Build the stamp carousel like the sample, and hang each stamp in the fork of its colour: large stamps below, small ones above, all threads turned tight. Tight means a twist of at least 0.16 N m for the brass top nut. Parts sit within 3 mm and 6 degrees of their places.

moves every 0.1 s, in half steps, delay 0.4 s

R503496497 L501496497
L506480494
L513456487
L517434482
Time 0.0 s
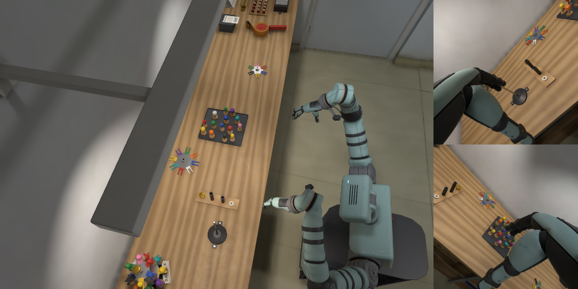C560 R581764430500600500403500524080t513490603i518589604m503590605e641779447 L544789339500600500597500476080t513510603i518411604m503410605e574777266

L518422477
L519416476
L519414476
L519418476
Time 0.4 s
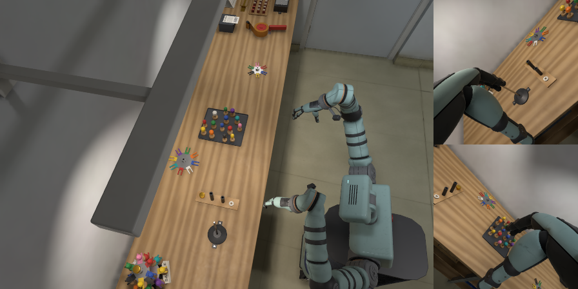C560 R581764430500600500403500524080t513490603i518589604m503590605e641779447 L545783337500600500597500476080t513510603i518411604m503410605e575775266

L518422479
L515434482
L512450485
L509468489
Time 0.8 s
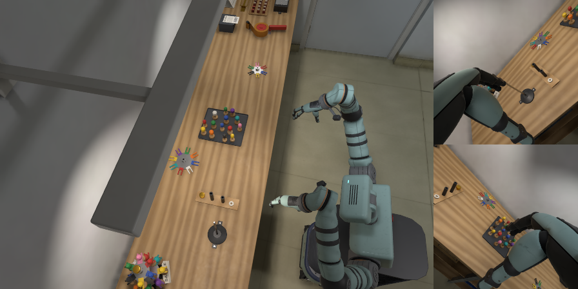C560 R581763430500600500403500524080t513490603i518589604m503590605e641779447 L550763332500600500597500476080t513510603i518411604m503410605e585766270

hold
hold
hold
hold
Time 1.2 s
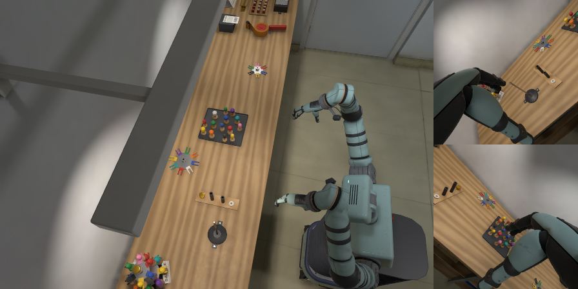C560 R582763430500600500403500524080t513490603i518589604m503590605e641779447 L552752329500600500597500476080t513510603i518411604m503410605e590762274

hold
L505494496
hold
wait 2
R503492497 L505492496
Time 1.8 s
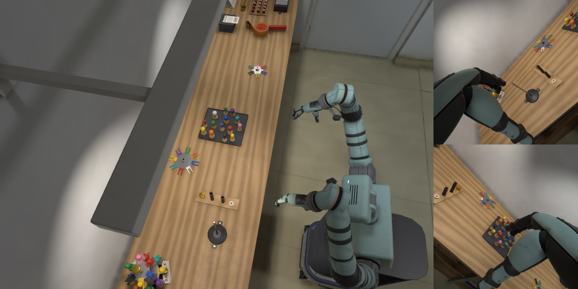C560 R581763430500600500403500524080t513490603i518589604m503590605e641779447 L552751329500600500597500476080t513510603i518411604m503410605e591761275

R508480497501500502500e511480496 L509480495501500502500e503486501
R511464496e524460496 L511466494e511466494
R513450494e523448494 L513452496501500502500e517450494
R511444494501500502500e516442492 L511444494e520446502
R505444496e513442489 L503444497e518448509
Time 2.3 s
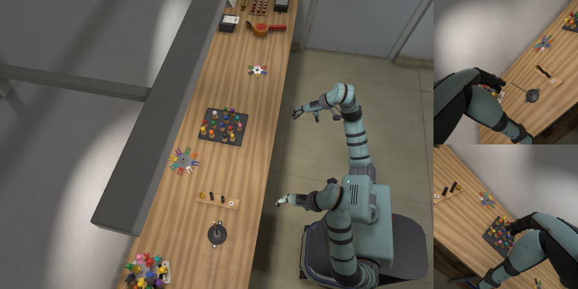C560 R581763430500600500403500524080t513490603i518589604m503590605e641778447 L552751329500600500597500476080t513510603i518411604m503410605e592761275

R497454499e510448492 L497454499e510454505
R496456499e508452493 L497458499e509456501
R499456498e509452495 L499458498e509456501
R503458497e509454497 L501458497e506458500
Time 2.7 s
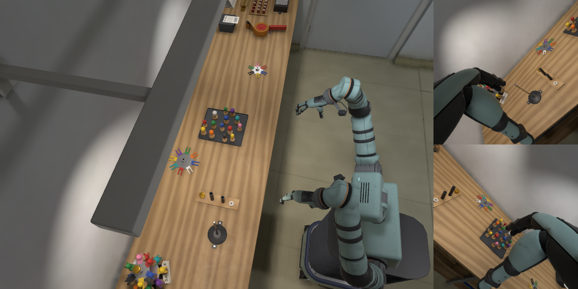C560 R584753429499600500403498524080t513490603i518589604m503590605e647767445 L555740328499600500597501476080t513510603i518411604m503410605e597750275

R503456497e509454495 L501456497e507458502
R501456497e506452492 L499456498e506458506
R499460498e504456494 L499462498e503460503
R497462499e503456495 L497464499e503462503
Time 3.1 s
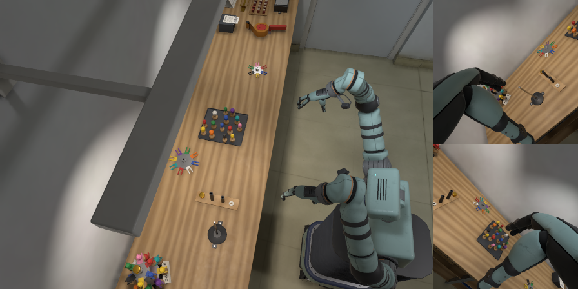C560 R583742429499600500403499524080t513490603i518589604m503590605e651753443 L554730328499600500597501476080t513510603i518411604m503410605e601737275

R495462497500500500500e502456493 L496462499e504464505
R496466499e503458495 L495466497e501464504
R497474499499500498500e503466501 L497474497500500500500e497468497
R497486497e499480503 L497486499e493482498
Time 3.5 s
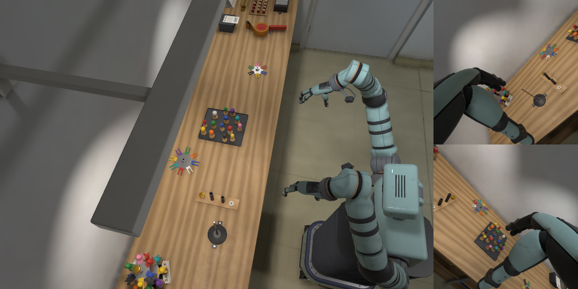C560 R583733429499600500403499524080t513490603i518589604m503590605e652742442 L554721328499600500597501476080t513510603i518411604m503410605e603727276

L497498499
L499502496499500498500
R499496498 L501496497
hold
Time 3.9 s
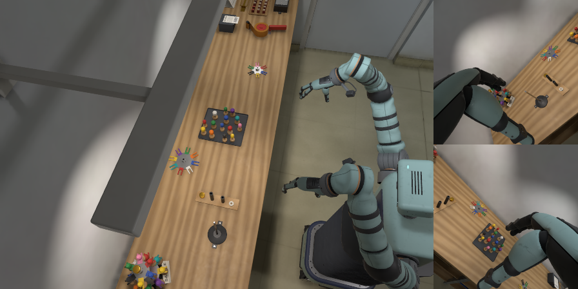C560 R582727430500600500403500524080t513490603i518589604m503590605e653736442 L553715329499600500597501476080t513510603i518411604m503410605e603721276

hold
L507494496 B502499503
B509495513
B519490527
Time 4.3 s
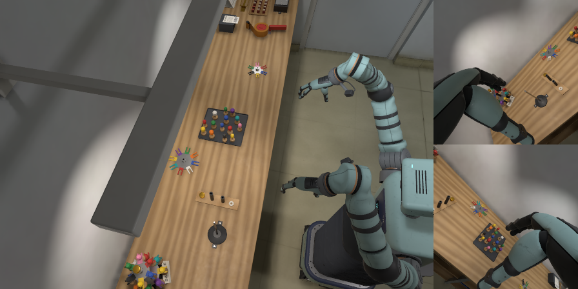C560 R581728430500600500403500524080t513490603i518589604m503590605e653735442 L552715329500600499597500476080t513510603i518411604m503410605e602721276

B529485541
B537481552
B544478561
B549476568
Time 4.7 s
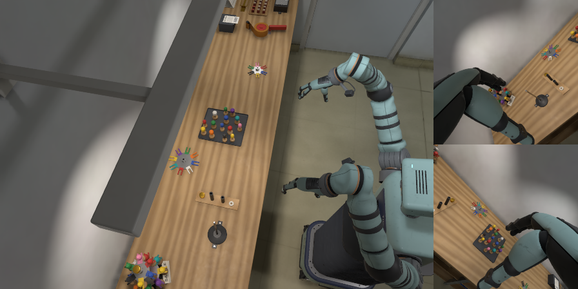C560 R580727429499600500402499522080t513490603i518589604m503590605e650735443 L552714327500600500597500478080t513510603i518411604m503410605e602721276

B552475572
B552476572
B550477570
B546478564
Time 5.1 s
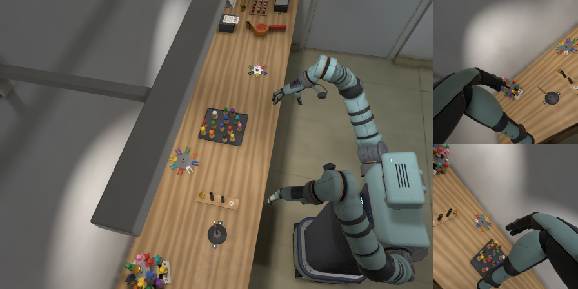C560 R545728423500600500400500504080t513490603i518589604m503590605e607735449 L536715319500600499600500495080t513510603i518411604m503410605e595721276

B541480557
L510494499501500502500 B533483546
B524487534
B514493520
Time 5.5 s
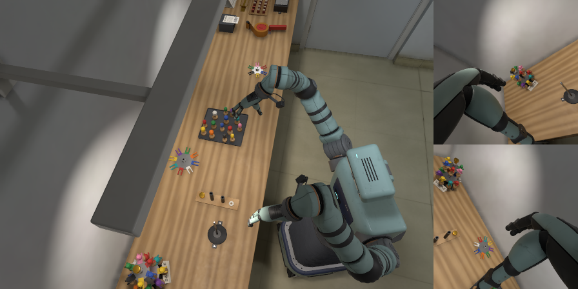C560 R511728409500600500401500485080t513490603i518589604m503590605e574735447 L523715305500600499599500515080t513510603i518411604m503410605e590721275

R515492499
hold
hold
hold
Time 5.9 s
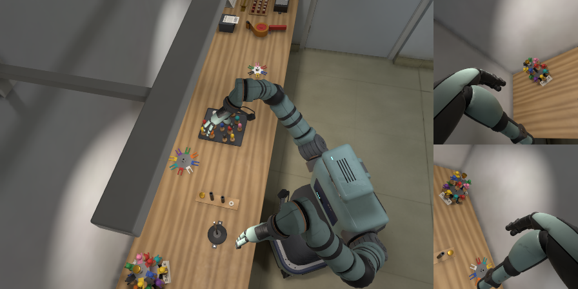C560 R486728394500600500405500470080t513490603i518589604m503590605e542735441 L513715293500600500595500530080t513510603i518411604m503410605e586721272

hold
hold
hold
hold
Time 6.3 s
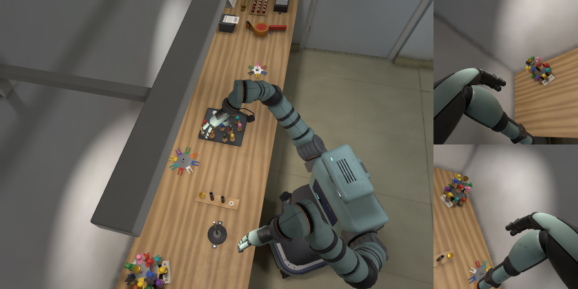C560 R488727393500600500405500470080t513490603i518589604m503590605e542735441 L516714292499600500595501530080t513510603i518411604m503410605e586721273

hold
hold
R502530493497494499500t500504501i500497501m500496500
R498568488496486495500t500509501i500491501m500491500
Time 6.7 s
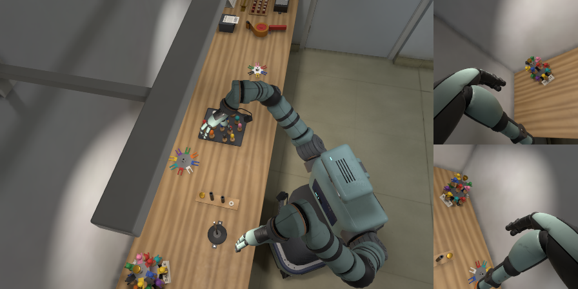C560 R486728393500600500405500470080t513490603i518589604m503590605e542735441 L514715292500600500595500530080t513510603i518411604m503410605e585721273

R496588489493482492500t500511501i500489501m500488500
R497596486490478491500t500513500i500488500m500488500
R501598485490476491500t500511500i500490500m500488500
R501600485490474491500t500511500i500489500m500488500
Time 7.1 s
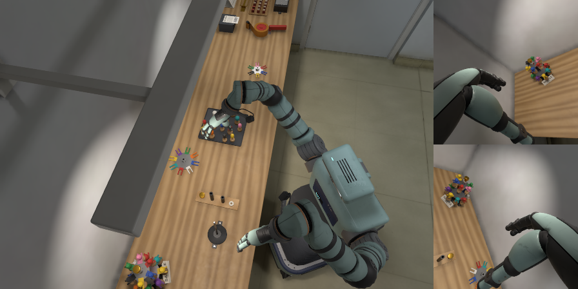C560 R487730393500600499405500468080t513491604i518588604m503589605e542737443 L515715292500600500595500530080t513510603i518411604m503410605e585721273

R501600483490472489500t500512500i500489500m500488500
R498600482490472489500t500505500i500494500m500495500
R496600482490472489500t500503500i500495500m500495500
R497600484490470489500t500499500i500499500m500499500
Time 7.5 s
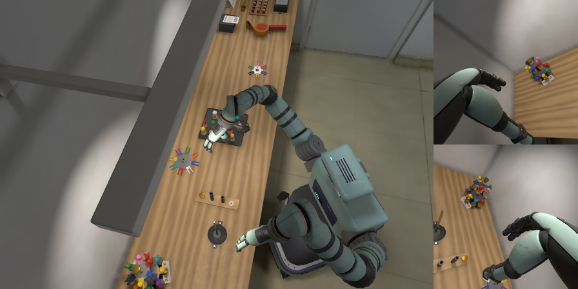C560 R486754389508599494413504451053t513507605i518572606m503572605e540751454 L514715292500600500595500530080t513510603i518411604m503410605e585721273

R499600484488470489500t500509499i500493499m500496499
R499600484488470489500t500502500i500499500m500499500e485530501
R499600484490470489500t500506499i500496499m500497499
R498600482490472489500t500499500i500502500m500501500
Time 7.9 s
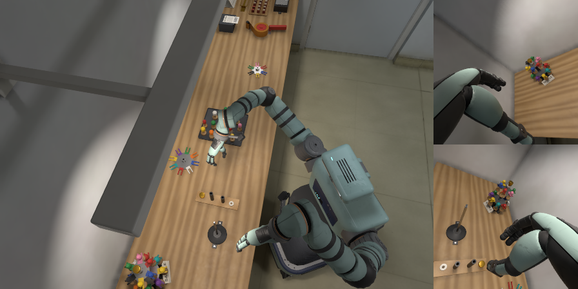C560 R486775386517598490424507435037t513514605i518564606m503564605e540757458 L515715292500600500595500530080t513510603i518411604m503410605e585721273

R498600482490472489500m500501500
R498600482490472491500
R499600484490474491500
R499600484490476491500
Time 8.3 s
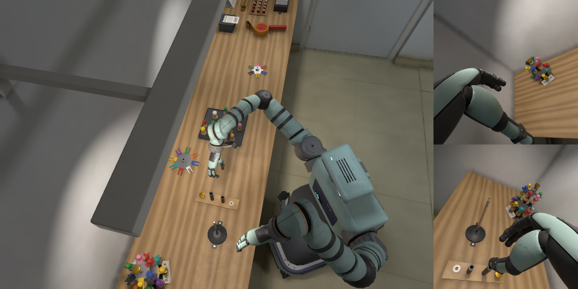C560 R485800382530594487444506417028t513519604i518559605m504560605e535767458 L515715292500600500595500530080t513510603i518411604m503410605e585721273

R501598483493476492500
R501592483494478494500e469582466
R499574485494484496500e480580471
R501552491497490497500e489560479
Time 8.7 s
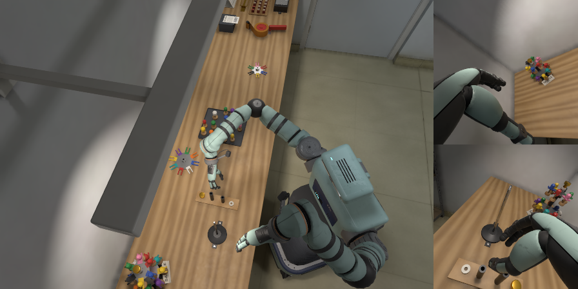C560 R484821379539591487461504408031t513518604i518561605m504562605e529776454 L514715292500600500595500530080t513510603i518411604m503410605e585721273

R503524495e493532485
R503506497
hold
hold
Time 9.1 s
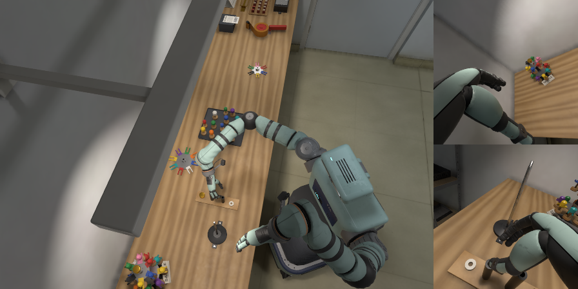C560 R484842375547587489477500403031t513518604i518561605m504562605e523795447 L514715292500600500595500530080t513510603i518411604m503410605e585721273

hold
hold
R502494499
R504492499
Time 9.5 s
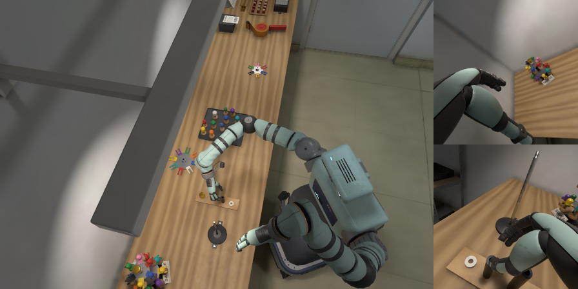C560 R484845375547587489478500402031t513518604i518561605m504562605e523796447 L515715292500600500595500530080t513510603i518411604m503410605e585721273

hold
hold
hold
R509520495
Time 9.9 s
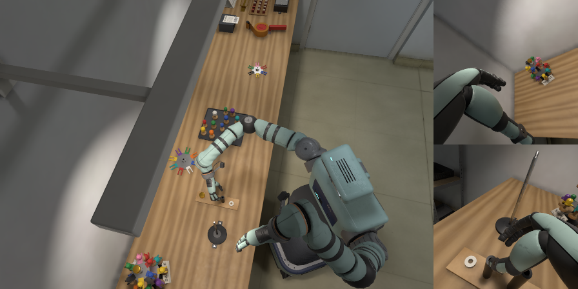C560 R484845375547587489478500402031t513518604i518561605m504562605e523796447 L514715292500600500595500530080t513510603i518411604m503410605e585721273

R515546493
R513550496
R508544497
R504538499
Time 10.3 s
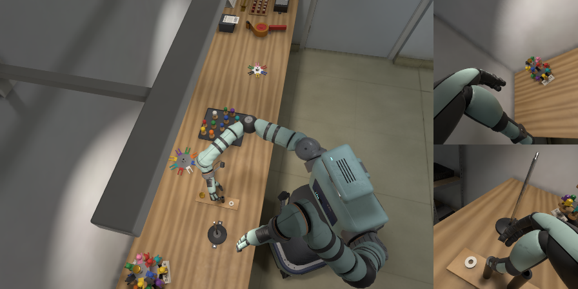C560 R484845375547587489478500403031t513518604i518562605m504562605e523796447 L515715292500600500595500530080t513510603i518411604m503410605e585721273

R502530499
R502514499
hold
R504498499
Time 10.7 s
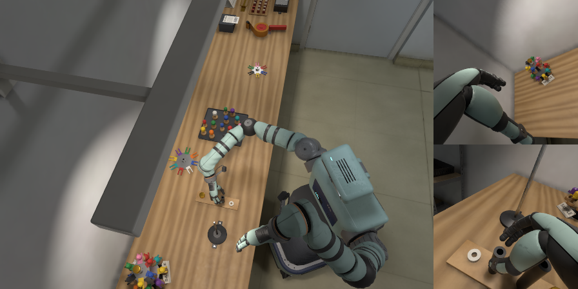C560 R486857374548587489478500402031t513518604i518562605m504562605e524803446 L514715292500600500595500530080t513510603i518411604m503410605e585721273

hold
hold
hold
Rt500505500i500495500m500496500
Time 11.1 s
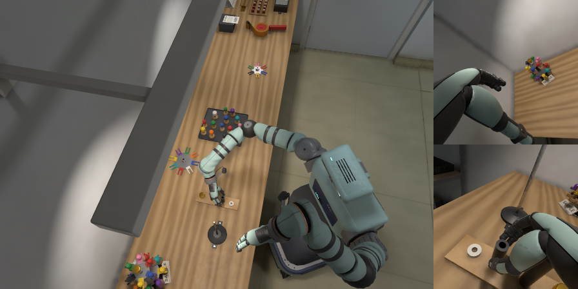C560 R486859374547587489478500402031t513518604i518562605m504562605e524804445 L515715292500600500595500530080t513510603i518411604m503410605e585721273

hold
Ri500495500m500496500
Rt500504500i500495500m500496500
Rt500504500i500495500m500496500
Ri500495500m500496500
Rt500503500i500495500m500496500
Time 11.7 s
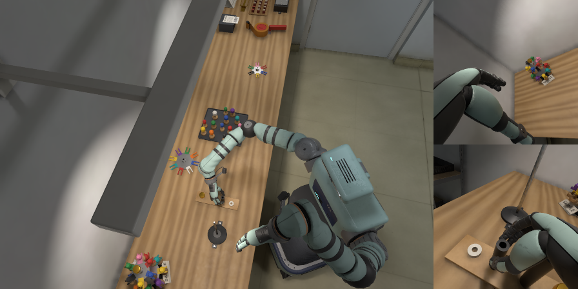C560 R486860374547587489478500402025t513521604i518558605m504559605e524804445 L515715292500600500595500530080t513510603i518411604m503410605e585721273

Rt500499500i500500499m500496500
Ri500501500m500495500
Rt500504499i500497499m500500499
Rt501510498i500493499
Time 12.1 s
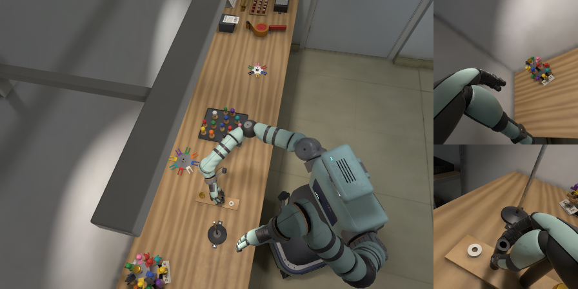C560 R486860374547587489478500402016t513525604i518553605m504554605e524804445 L515715292500600500595500530080t513510603i518411604m503410605e585721273

Rt500509498i500494499
R502484499t500508498m500498500
R502464499i499494498m500497499
R503438495m500496499
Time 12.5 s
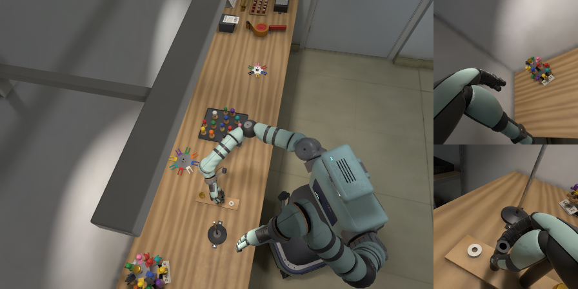C560 R486860374547587489478500402015t513524605i518552605m504551605e524804445 L515715292500600500595500530080t513510603i518411604m503410605e585721273

R502412487499500503500t501508498e495454504
R500396475t502509498i500494498
R497394465501500502500t502510497i500493498
R494398458501500504500t502511497i500492498m500496499
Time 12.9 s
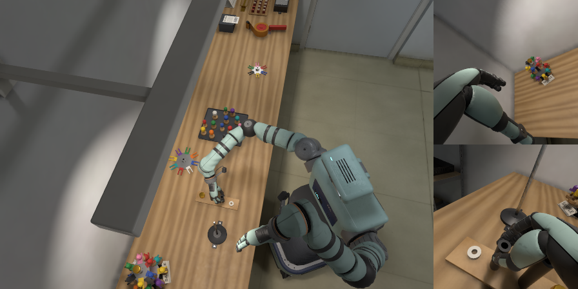C560 R486856374547587489478500402013t512526604i518550605m503553605e524802446 L514715292500600500595500530080t513510603i518411604m503410605e585721273

R493400449t501512496i499492497
R494402445501500502500i499491497
R495406441501500504500
R493412435499500504500
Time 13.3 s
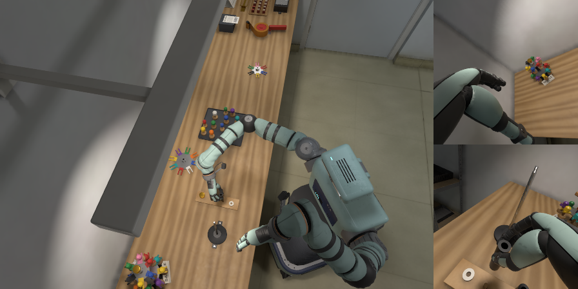C560 R485836369546588489478500403012t513526604i518550605m503552605e522792446 L515715292500600500595500530080t513510603i518411604m503410605e585721273

R491416429499500504500
R490426421e474478418
R488438415501500504500e477490408
R490458421e483494413
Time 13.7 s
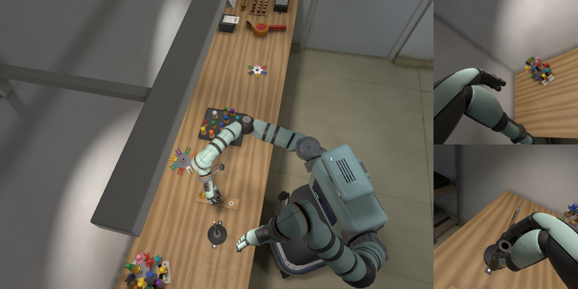C560 R483815358544589490478500402011t513527604i518549605m503552605e518783437 L514715292500600500595500530080t513510603i518411604m503410605e585721273

R493480435e491500429
R496492457499502503500e494506451
R501498483
hold
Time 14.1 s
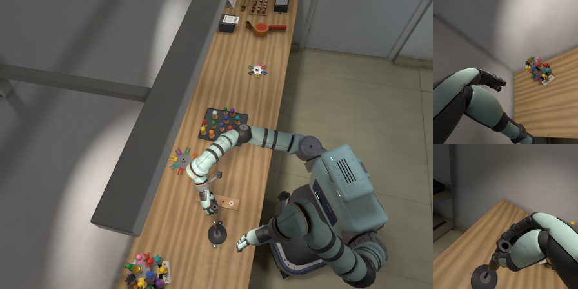C560 R480799341541591491478500402011t513527604i518549605m503552605e512778420 L515715292500600500595500530080t513510603i518411604m503410605e585721273

hold
hold
hold
hold
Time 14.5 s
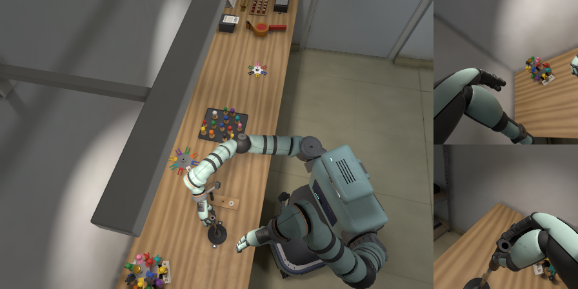C560 R478797331541591491478500403011t513527604i518549605m503552605e511778410 L515715292500600500595500530080t513510603i518411604m503410605e585721273

hold
hold
R503498501
R504502501
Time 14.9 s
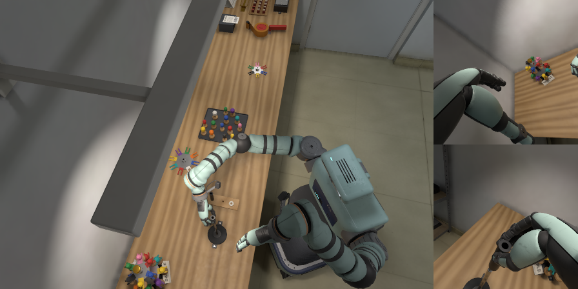C560 R478797331540591490478500403011t513527604i518549605m503552605e511778410 L515715292500600500595500530080t513510603i518411604m503410605e585721273

R504506501497500499500
R505508503496500499500
R505508503496500499500
R504508501
R503508501
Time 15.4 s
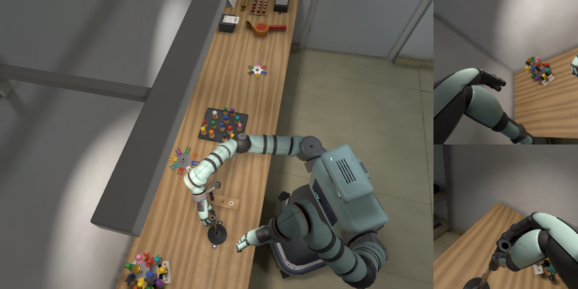C560 R478798331540591490478500403011t513527604i518549605m503552605e511778410 L515715292500600500595500530080t513510603i518411604m503410605e585721273

R503508501
R502508499
R504508499
R504508501
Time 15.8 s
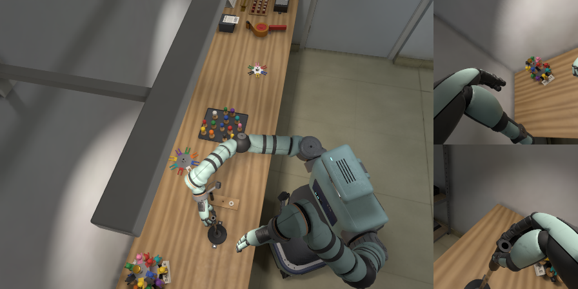C560 R479800331541590488478497403011t513527604i518549605m503552605e511781412 L515715292500600500595500530080t513510603i518411604m503410605e585721273

R503508501
R502508499
R504508499
R504508501
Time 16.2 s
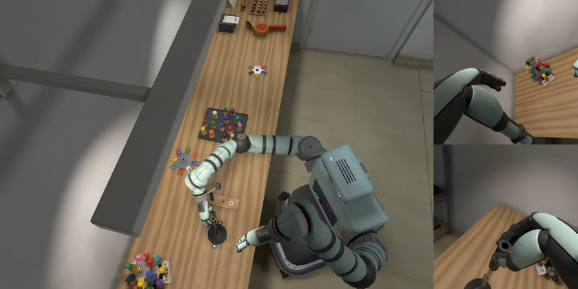C560 R479803331541590488478497403011t513527604i518549605m503552605e511783413 L515715292500600500595500530080t513510603i518411604m503410605e585721273

R503506501t502511497m501495498
hold
hold
hold
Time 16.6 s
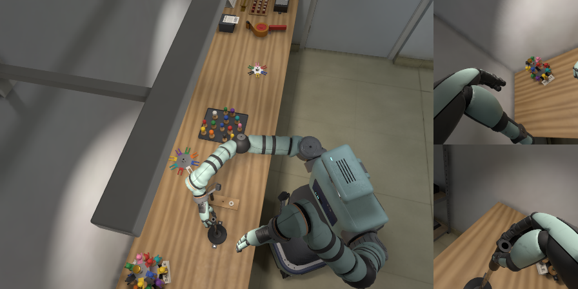C560 R479805331541590488478497403011t513527604i518549605m503552605e511784413 L515715292500600500595500530080t513510603i518411604m503410605e585721273

hold
hold
R504496501
hold
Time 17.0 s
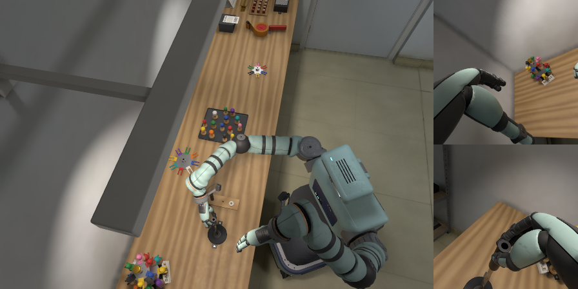C560 R478806331541590488478497403011t513526604i518549605m504552605e511785413 L515715292500600500595500530080t513510603i518411604m503410605e585721273

hold
R503526501
R504554499
R504568499
R503572501
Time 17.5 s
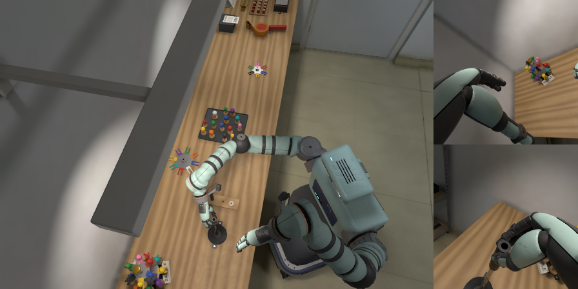C560 R479806331541590488478497403011t513526604i518549605m504552605e511784413 L515715292500600500595500530080t513510603i518411604m503410605e585721273

R504574501
R504574501500500500500
R504574501e504536492
R504574501e504534492
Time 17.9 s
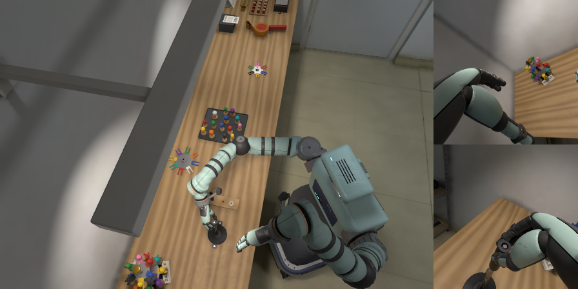C560 R479819331541590488478497403011t513526604i518549605m504552605e511790414 L514715292500600500595500530080t513510603i518411604m503410605e585721273

R504572501
R504568501
R502558499
R504548501
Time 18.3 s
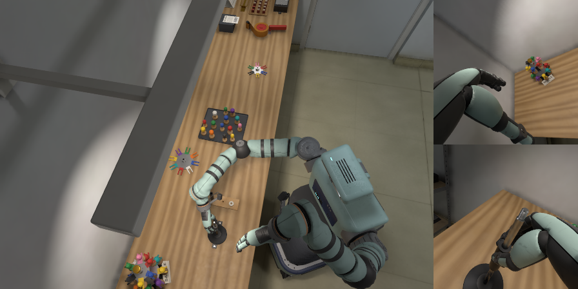C560 R479838331541590488478497403011t513526604i518549605m504552605e512801414 L515715292500600500595500530080t513510603i518411604m503410605e585721273

R504536501
R503528501
R504520499
R504514499
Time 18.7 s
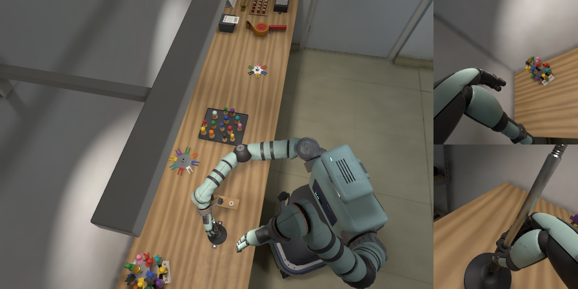C560 R479851331541590488478497403011t513527604i518549605m504552605e514809413 L515715292500600500595500530080t513510603i518411604m503410605e585721273

R503506501
R503500501
hold
hold
